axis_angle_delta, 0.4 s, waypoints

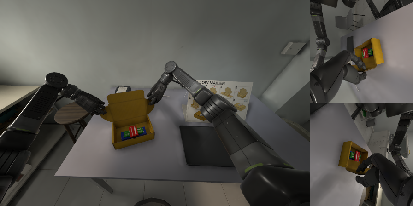R 606 -140 183, 37 40 -84, -86 50 -14, 15, tips 15 28 124, 24 52 125, 6 65 125, -10 40 66, -22 39 60. L 588 155 182, 42 -35 -84, 78 61 14, 13, tips 15 -30 124, 24 -51 125, 6 -65 125, -10 -40 66, -21 -39 59. Base. Head -15 36. Camera 121 -22 593, 73 -20 -65, -25 -97 2

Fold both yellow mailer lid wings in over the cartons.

right position: 0.0 0.0 0.0; gripper: 0.2; thumb: 0.0 1.4 -0.3; index: -0.1 -0.4 -0.2; middle: 0.0 -0.6 -0.1; ring: 0.0 0.0 -0.1; little: 0.1 0.0 0.0
left position: 0.0 0.0 0.0; gripper: 0.0; thumb: 0.4 -2.9 -1.1; index: -0.4 1.4 -0.7; middle: -0.1 1.5 -0.5; ring: 0.0 0.0 -0.5; little: 0.1 -0.1 -0.4
base: 0.0 0.0 0.0
